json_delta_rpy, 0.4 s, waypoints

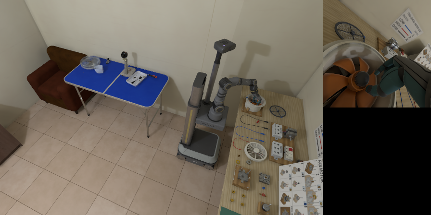R 382 167 99, 0 0 -100, 86 -51 0, 20, tips 13 17 105, 13 61 105, 5 37 62. Base. Camera -9 -1300 1421, -24 61 -75, 93 37 0

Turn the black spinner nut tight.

{"arm": {"position": {"x": 9.5, "y": 57.4, "z": -0.8}, "rotation": {"roll": -0.2, "pitch": -0.2, "yaw": 2.1}, "grip": 0.24, "thumb": {"thumb_x": 2.9, "thumb_y": 1.6, "thumb_z": -0.3}, "index": {"index_x": 0.0, "index_y": 0.3, "index_z": 0.2}, "middle": {"middle_x": 0.0, "middle_y": 0.0, "middle_z": 0.1}}, "base": {"forward": -0.3, "left": -0.1, "turn_left": 0.0}}
